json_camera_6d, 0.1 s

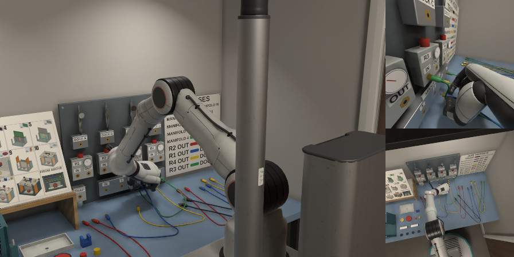R -219 245 1645, -23 69 68, 81 -25 53, 0, tips 24 52 155, 26 78 157, 9 64 89, -14 61 79, -31 59 72. Base. Camera 689, -1 -97 -25
{"arm": {"position": [-0.219, 0.245, 1.645], "rotation": [-0.537, -0.676, 0.505, 0.811, -0.249, 0.530], "gripper": 0.000, "thumb": [0.024, 0.052, 0.155], "index": [0.026, 0.078, 0.157], "middle": [0.009, 0.064, 0.089], "ring": [-0.014, 0.061, 0.079], "little": [-0.031, 0.059, 0.072]}, "base": [0.000, 0.000, 0.000]}

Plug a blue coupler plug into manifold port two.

{"arm": {"position": [-0.222, 0.245, 1.649], "rotation": [-0.535, -0.676, 0.507, 0.813, -0.248, 0.527], "gripper": 0.000, "thumb": [0.025, 0.058, 0.152], "index": [0.027, 0.072, 0.153], "middle": [0.009, 0.063, 0.089], "ring": [-0.014, 0.061, 0.079], "little": [-0.030, 0.059, 0.073]}, "base": [0.000, 0.000, 0.000]}
